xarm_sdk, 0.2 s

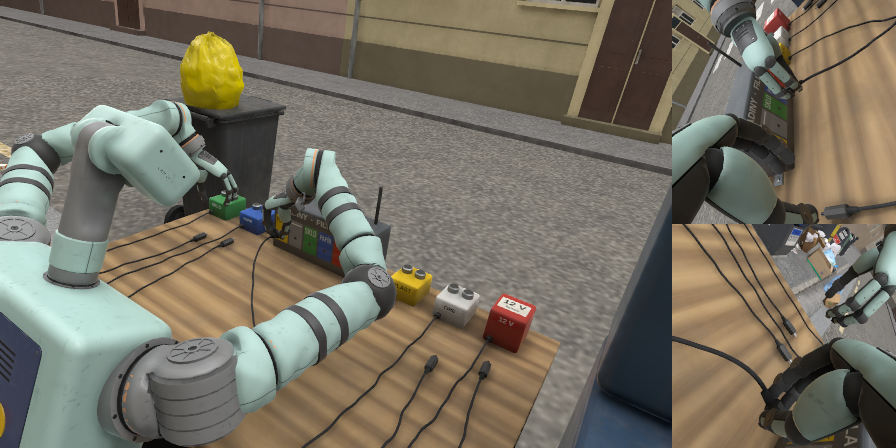R 587 33 99, 13 1 -99, -9 100 -1, 8, tips 13 29 104, 20 49 105, 4 51 105. L 558 201 135, 8 2 -100, -50 87 -3, 39, tips 12 -14 104, 20 -65 105, 5 -65 105. Base. Camera -136 -577 575, 76 49 -42, 57 -81 10
right.set_servo_cartesian([587.5, 33.3, 99.1, -179.6, 7.4, -174.6])
right.set_gripper_position(88)
right.move_thumb(13.1, 29.1, 104.3)
right.move_index(19.6, 49.3, 104.9)
right.move_middle(4.1, 50.8, 105.3)
left.set_servo_cartesian([558.2, 200.8, 135.4, -178.6, 4.5, -150.1])
left.set_gripper_position(407)
left.move_thumb(12.2, -13.8, 104.4)
left.move_index(19.7, -65.0, 104.8)
left.move_middle(5.3, -65.0, 105.0)
base.move(0.0, 0.0, 0.0)

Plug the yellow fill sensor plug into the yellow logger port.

right.set_servo_cartesian([589.9, 77.4, 89.2, -180.0, 7.8, -174.6])
right.set_gripper_position(0)
right.move_thumb(13.6, 50.1, 95.8)
right.move_index(17.6, 38.3, 100.9)
right.move_middle(4.6, 39.3, 99.7)
left.set_servo_cartesian([567.4, 201.2, 108.2, -178.9, 5.2, -158.7])
left.set_gripper_position(415)
left.move_thumb(12.3, -13.3, 104.4)
left.move_index(19.7, -65.3, 104.9)
left.move_middle(5.3, -65.2, 105.0)
base.move(-0.1, 0.1, 0.0)
